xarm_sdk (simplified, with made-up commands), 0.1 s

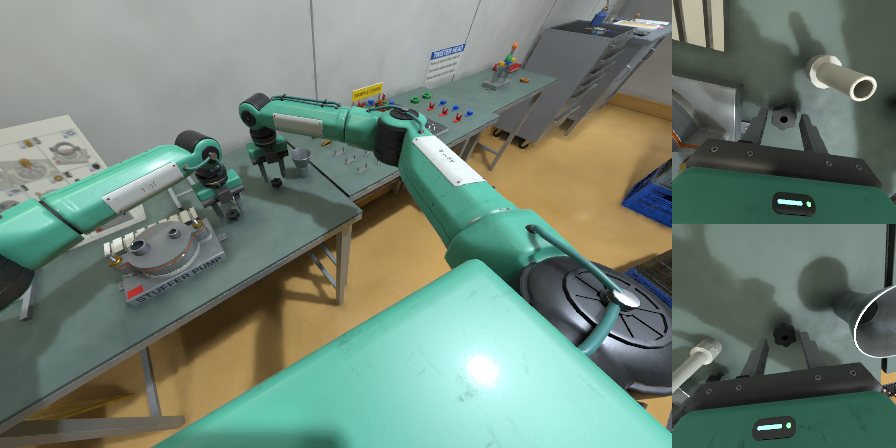R 748 -142 52, 0 0 -100, -2 -100 0, 48. L 667 19 33, 0 0 -100, 19 -98 0, 48. Base. Camera 125 -37 522, 56 -31 -77, -48 -88 0
right.set_servo_cartesian([748.0, -142.5, 52.2, 179.9, -0.1, -1.3])
right.set_gripper_position(368)
left.set_servo_cartesian([666.9, 19.0, 32.6, -180.0, 0.1, 10.8])
left.set_gripper_position(367)
base.move(0.0, 0.0, 0.0)

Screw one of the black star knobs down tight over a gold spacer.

right.set_servo_cartesian([747.9, -142.4, 52.3, 179.9, -0.1, -1.3])
left.set_servo_cartesian([667.0, 19.1, 28.0, -180.0, 0.1, 10.8])
base.move(-0.1, 0.0, 0.0)
